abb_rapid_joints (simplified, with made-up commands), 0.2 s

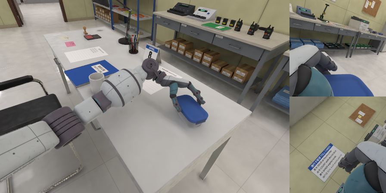R joints 68 16 -18 137 -18 -67 110, 742 -132 1161, 84 52 12, 49 -84 25, 119, tips 21 -14 152, 30 130 154, 6 130 155. L joints 89 35 -19 54 99 -77 -13, 931 330 828, -17 -77 -62, -93 33 -16, 93, tips 29 -12 154, 30 -130 154, 5 -121 155. Torso joints 272. Camera 449 34 1294, 48 61 -63, 81 -59 4
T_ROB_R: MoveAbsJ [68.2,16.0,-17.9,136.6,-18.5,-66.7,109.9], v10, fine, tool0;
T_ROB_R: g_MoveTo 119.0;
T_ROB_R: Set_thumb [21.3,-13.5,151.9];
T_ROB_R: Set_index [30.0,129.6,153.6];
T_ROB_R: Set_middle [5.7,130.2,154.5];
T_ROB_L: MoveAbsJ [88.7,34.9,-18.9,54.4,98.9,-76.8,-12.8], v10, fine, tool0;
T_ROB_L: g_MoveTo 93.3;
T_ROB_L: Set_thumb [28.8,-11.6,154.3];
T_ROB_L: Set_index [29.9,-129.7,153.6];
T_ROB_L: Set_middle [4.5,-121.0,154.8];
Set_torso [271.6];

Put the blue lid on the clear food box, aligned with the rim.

T_ROB_R: MoveAbsJ [68.2,16.0,-17.9,136.5,-18.6,-66.7,109.9], v10, fine, tool0;
T_ROB_L: MoveAbsJ [88.5,34.8,-18.8,54.4,98.9,-76.6,-13.0], v20, fine, tool0;
T_ROB_L: g_MoveTo 78.8;
T_ROB_L: Set_thumb [27.0,-21.7,154.3];
T_ROB_L: Set_index [30.0,-129.5,153.6];
T_ROB_L: Set_middle [5.5,-111.1,154.8];
